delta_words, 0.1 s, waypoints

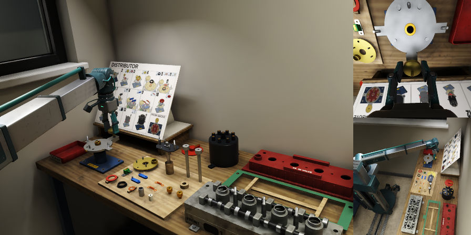R -316 460 1182, 0 100 0, -77 0 63, 43. Base. Camera 587, -3 34 94, 100 8 0

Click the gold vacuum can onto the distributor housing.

R down 3 tipaway 0 close 8 B499500500
